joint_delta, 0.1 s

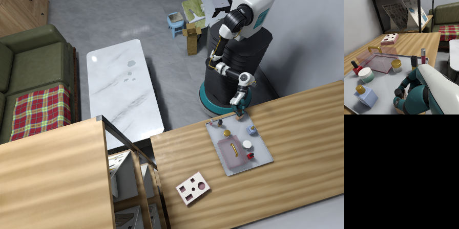R joints -8 13 119 -38 -79 123, 404 -405 73, 71 -16 -68, -22 -98 0, 5, tips 16 32 124, 16 60 125, 7 44 71, -10 40 63, -21 39 57. Torso joints 289. Base. Camera 599 -975 1141, -40 19 -90, 60 80 -10

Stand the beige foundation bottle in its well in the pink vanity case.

R500500500500500500495t500504500i501495499m500500498r500501499l500501498 B500500500
